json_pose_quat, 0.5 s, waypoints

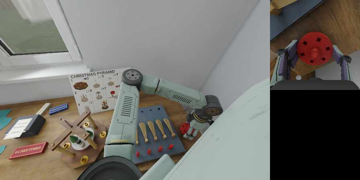R 235 -457 33, 0 0 -100, 55 -84 0, 80. Base. Head -35 43. Camera 224 -47 596, 60 -42 -68, -57 -82 0
{"arm": {"position": [0.235, -0.457, 0.033], "rotation": [0.000, -0.958, -0.286, 0.001], "gripper": 0.080}, "base": [0.000, 0.000, 0.000], "head": [-0.605, 0.751]}

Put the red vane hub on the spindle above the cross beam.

{"arm": {"position": [0.315, -0.339, 0.147], "rotation": [0.003, -0.959, -0.282, 0.002], "gripper": 0.073}}
